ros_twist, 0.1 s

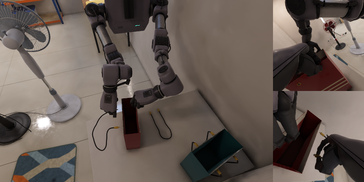R 664 -174 950, -18 -3 -98, 96 -24 -17, 0, tips 14 36 108, 21 54 110, 5 45 63, -12 43 56, -28 41 51. L 660 -55 972, -3 -34 -94, 7 94 -34, 0, tips 14 -40 124, 21 -52 125, 5 -52 124, -12 -43 56, -28 -40 51. Base. Camera 1077 -118 1615, -61 10 -78, 18 98 -2

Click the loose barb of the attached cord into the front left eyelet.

right_twist: {linear: {x: 0.000, y: 0.016, z: 0.000}, angular: {x: 0.00, y: 0.00, z: -0.09}}
right_gripper: {position: 0.001}
right_thumb: {thumb_x: 0.000, thumb_y: 0.000, thumb_z: 0.000}
right_index: {index_x: 0.000, index_y: 0.000, index_z: 0.000}
right_middle: {middle_x: 0.000, middle_y: 0.000, middle_z: 0.000}
right_ring: {ring_x: 0.000, ring_y: 0.000, ring_z: 0.000}
right_little: {little_x: 0.000, little_y: 0.000, little_z: 0.000}
left_twist: {linear: {x: 0.000, y: 0.000, z: 0.000}, angular: {x: 0.00, y: 0.00, z: 0.00}}
left_gripper: {position: 0.000}
left_thumb: {thumb_x: 0.000, thumb_y: 0.000, thumb_z: 0.000}
left_index: {index_x: 0.000, index_y: 0.000, index_z: 0.000}
left_middle: {middle_x: 0.000, middle_y: 0.000, middle_z: 0.000}
left_ring: {ring_x: 0.000, ring_y: 0.000, ring_z: 0.000}
left_little: {little_x: 0.000, little_y: 0.000, little_z: 0.000}
cmd_vel: {linear: {x: 0.000, y: 0.000}, angular: {z: 0.00}}
